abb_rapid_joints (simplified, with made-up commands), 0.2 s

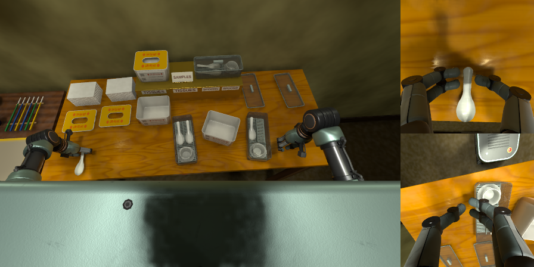R joints -10 31 110 31 -97 -75, 365 -360 146, -1 0 -100, 8 100 0, 5, tips 0 -11 145, 12 11 147, -12 11 147. L joints 1 40 55 47 -58 67, 382 581 14, 12 2 -99, 3 -100 -2, 23, tips 0 21 129, 12 -19 130, -12 -20 130. Torso joints 945. Base. Head 0 65. Camera 113 1 834, 42 0 -91, 0 -100 0
T_ROB_R: MoveAbsJ [-10.3,30.8,109.9,30.6,-97.2,-75.1], v10, fine, tool0;
T_ROB_R: g_MoveTo 5.1;
T_ROB_R: Set_thumb [0.0,-11.4,145.4];
T_ROB_R: Set_index [11.5,10.7,147.0];
T_ROB_R: Set_middle [-11.5,10.9,146.6];
T_ROB_L: MoveAbsJ [1.4,39.9,55.0,46.8,-58.1,66.6], v10, fine, tool0;
T_ROB_L: g_MoveTo 23.4;
T_ROB_L: Set_thumb [0.0,21.0,129.0];
T_ROB_L: Set_index [11.5,-19.4,130.4];
T_ROB_L: Set_middle [-11.5,-19.6,130.4];
Set_torso [945.0];
Set_base [0.0,0.0,0.0];
Set_head [0.0,65.3];

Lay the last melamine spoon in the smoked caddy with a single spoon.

T_ROB_R: g_MoveTo 4.8;
T_ROB_R: Set_thumb [0.0,-11.5,145.4];
T_ROB_R: Set_index [11.5,10.8,147.0];
T_ROB_R: Set_middle [-11.5,11.0,146.6];
T_ROB_L: MoveAbsJ [1.3,39.9,55.1,46.8,-58.1,66.7], v10, fine, tool0;
T_ROB_L: g_MoveTo 15.2;
T_ROB_L: Set_thumb [0.0,16.0,129.0];
T_ROB_L: Set_index [11.5,-14.9,130.4];
T_ROB_L: Set_middle [-11.5,-15.1,130.4];
Set_base [0.0,0.1,0.0];
